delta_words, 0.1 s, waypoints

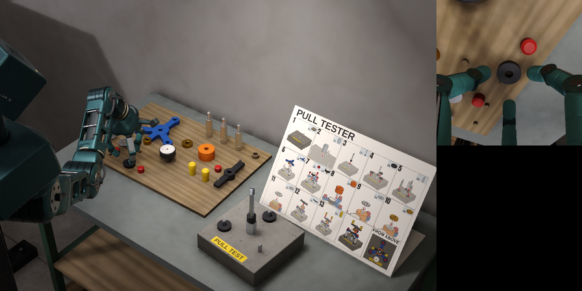R -283 1214 1550, 0 100 0, -61 0 -79, 52, tips 0 -35 153, 29 17 152, -30 17 152. Base. Camera 1271, -1 61 79, 100 1 0

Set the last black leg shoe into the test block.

R down 17 tipaway 0 open 1t500500500i500500500m500500500 B500500500
